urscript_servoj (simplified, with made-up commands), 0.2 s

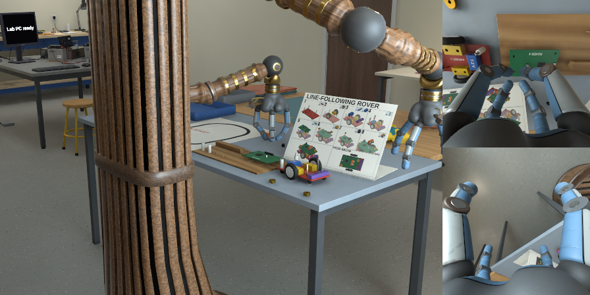R joints 91 70 -108 94 68 -75 -80, 514 -630 968, 0 0 -100, 0 100 0, 195, tips 0 -110 179, 109 0 179, 0 109 179, -109 0 179. L joints -73 5 53 105 -4 -107 -26, 518 47 902, 1 0 -100, -71 71 -1, 27, tips 0 23 179, 23 0 179, 0 -23 179, -23 0 179. Torso joints 563. Base. Camera -1030 -1512 1467, 61 74 -27, 77 -64 -1
right: servoj([1.5813, 1.2204, -1.8786, 1.6461, 1.1842, -1.3093, -1.3991])
right: rq_move(0)
right: set_thumb([0.000, -0.110, 0.179])
right: set_index([0.109, 0.000, 0.179])
right: set_middle([0.000, 0.109, 0.179])
right: set_ring([-0.109, 0.000, 0.179])
left: servoj([-1.2789, 0.0954, 0.9239, 1.8276, -0.0784, -1.8746, -0.4551])
left: rq_move(220)
left: set_thumb([0.000, 0.023, 0.179])
left: set_index([0.023, 0.000, 0.179])
left: set_middle([0.000, -0.023, 0.179])
left: set_ring([-0.023, 0.000, 0.179])
set_torso([0.563])
set_base([0.000, 0.000, 0.0000])

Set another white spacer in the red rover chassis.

right: servoj([1.5811, 1.2201, -1.8786, 1.6452, 1.1840, -1.3087, -1.3996])
left: servoj([-1.2736, -0.0244, 0.9217, 1.9072, 0.0250, -1.8900, -0.4284])
set_base([0.000, 0.000, -0.0001])
